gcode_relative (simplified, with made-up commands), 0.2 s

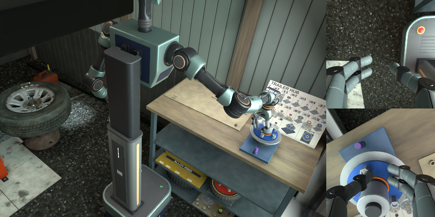R 387 -606 1004, 0 0 -100, 38 93 0, 24, tips 0 -21 145, 12 20 147, -12 20 147. L 104 330 660, -2 12 -99, -8 -99 -12, 30, tips 0 24 145, 12 -23 147, -12 -23 147. Base. Camera -916 -825 2028, 64 45 -62, 61 -79 6

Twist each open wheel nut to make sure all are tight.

T1 G91 G1 X12.9 Y11.7 Z0.2 A-0.1 B0.0 C-13.5 S24.0
T2 G91 G1 X0.0 Y0.0 Z0.0 A0.0 B0.0 C0.0 S29.7
